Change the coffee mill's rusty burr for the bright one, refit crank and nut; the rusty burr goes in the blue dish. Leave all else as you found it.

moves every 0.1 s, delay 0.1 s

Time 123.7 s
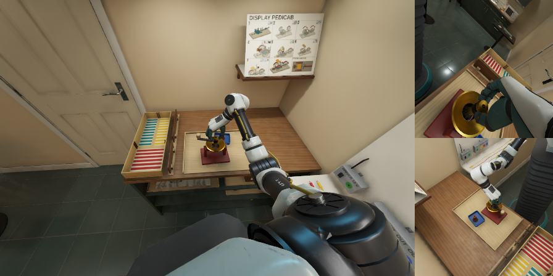C548 R510637375500600500402500479022t516528624i523565625m506566624r490540564l479539558e550611309

R499498499500508500500i498490497r500500497l500500498
R499498499500517500500i498490497l500500498
R499498499500533499500r500500497l500501498
R499498499500547499500
R499498499501556500500t503521493r500501497l500501498
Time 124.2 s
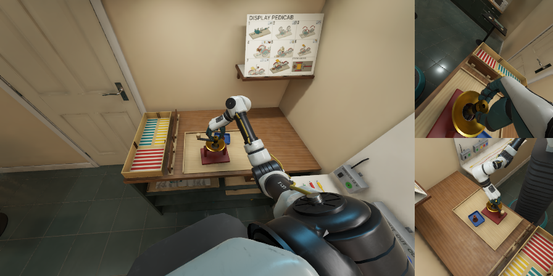C548 R510637375500600500400500501021t514529624i524564625m506565624r491540560l479540554e553614306

R499498499501558500500
R499498500501557500500
R499498500500557500500m500492497r499501499l500501498
R499498500500556500500
R499498500500556499500
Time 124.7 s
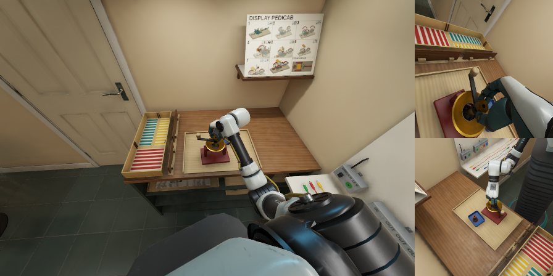C548 R510637375499600500443500582021t515529624i524564625m506565624r490541557l479541552e546626290

R499498500500556499500r500501499
R500498500500557499500
R500498500499558499500
R500498500499558499500t503519494i499491497
R500498499499559499500t501509498i499496499m500497499
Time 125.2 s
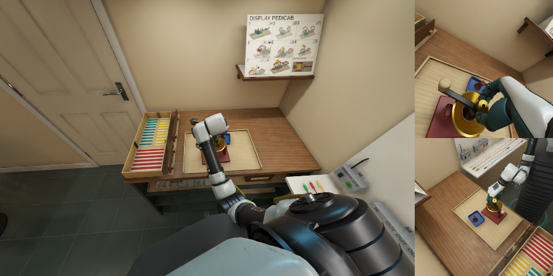C548 R511637376499600500535500594021t515529624i524564625m506565624r490542556l478542551e519626284

R500498499500557499500t500499500i500501500m500501500
R500498499500536499500t500497500i500503500m500503500
R500498499500507499500t500497500i500504500m500504500
R500499498500477500500
R500498497500456500500m500501500
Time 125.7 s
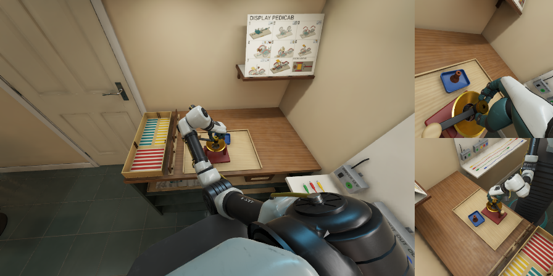C548 R511637375500600500587500549027t514525624i524567625m506568624r490542556l478542551e509619291

R500498497500445500500m500499500
R500498499500442500500t500499500r500500501
R499499500500441500500t501499500i500501500m500500501r500498503l500499501
R499498500501442500500r500498506l500498505
R499498499501442500500m500501500r500499504l500499504
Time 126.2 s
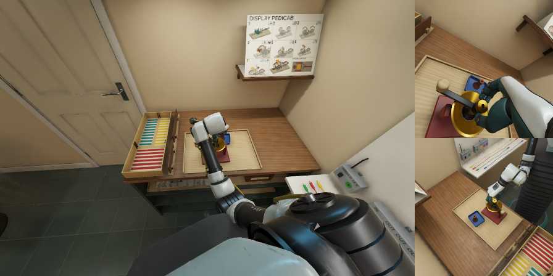C548 R511637376500600499519501598029t514524624i524569625m506569625r490542557l478541551e522627284

R499498498500444500500i500501500m500501500r500500503l501499506
R499498498500444500500r500500502
R499498498499444501500r500500502l501499504
R499498499499444501500r500500502l500500502
R499498499499443501500r500500502
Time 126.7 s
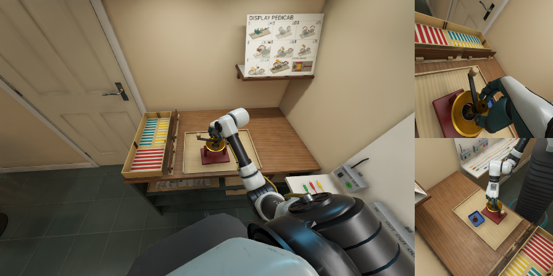C548 R510637375501600501430500572031t515524624i524570625m506570625r490541563l479539558e550624292

R499498500499443501500t500505500i500496500m500495500r500500503
R500498500499442501500
R499498499499458501500i500496500m500495500r500500501
R499497499500487501500t500501500i499500500m500500499
R499498498500518500500t500509497i499497499m500497498r500500498l500500499
